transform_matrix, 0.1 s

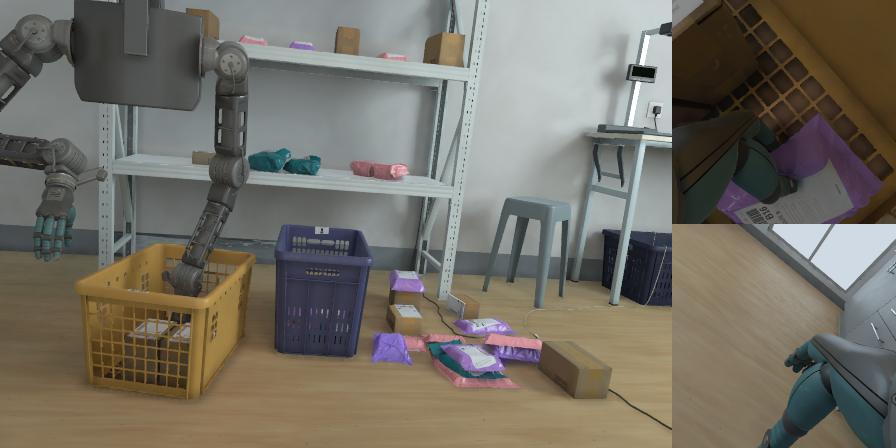R 389 -112 408, 0 0 -100, 100 0 0, 96, tips 15 -12 123, 21 106 124, 4 106 125, -13 107 122. L 14 148 54, -73 23 -64, -56 34 76, 10, tips 15 -32 124, 21 -58 126, 3 -57 126, -13 -59 122. Base. Camera 1627 221 737, -95 23 -19, 22 97 9
right matrix: -0.001 1.000 0.000 0.389 1.000 0.001 0.000 -0.112 0.000 0.000 -1.000 0.408; gripper: 0.096; thumb: 0.015 -0.012 0.123; index: 0.021 0.106 0.124; middle: 0.004 0.106 0.125; ring: -0.013 0.107 0.122
left matrix: -0.393 -0.559 -0.730 0.014 -0.912 0.339 0.231 0.148 0.119 0.757 -0.643 0.054; gripper: 0.010; thumb: 0.015 -0.032 0.124; index: 0.021 -0.058 0.126; middle: 0.003 -0.057 0.126; ring: -0.013 -0.059 0.122
base: 0.000 0.000 0.000

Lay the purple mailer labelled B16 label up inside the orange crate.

right matrix: -0.001 1.000 0.000 0.388 1.000 0.001 0.000 -0.111 0.000 0.000 -1.000 0.408
left matrix: -0.374 -0.674 -0.638 0.017 -0.925 0.325 0.199 0.147 0.073 0.664 -0.744 0.056; gripper: 0.052; thumb: 0.015 -0.011 0.124; index: 0.020 -0.083 0.124; middle: 0.005 -0.081 0.125; ring: -0.011 -0.078 0.120
